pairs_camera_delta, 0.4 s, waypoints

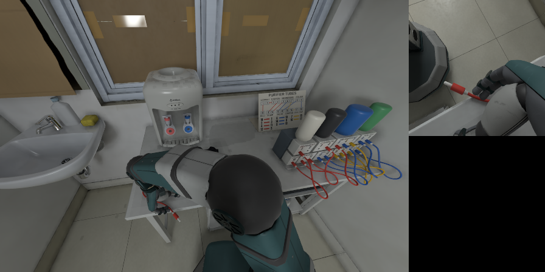R -136 280 571, 62 40 67, -60 80 8, 62, tips 15 8 124, 21 83 125, 4 86 125. Base. Camera 1397, 0 -75 -66

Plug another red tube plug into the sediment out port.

position x=-1 y=+14 z=-13 rotation rx=+0.1 ry=+1.6 rz=+0.1 grip=-29 thumb thumb_x=+0 thumb_y=+16 thumb_z=+0 index index_x=+0 index_y=-13 index_z=+0 middle middle_x=+0 middle_y=-12 middle_z=+0 | base forward=+0 left=+0 turn_left=+0.0
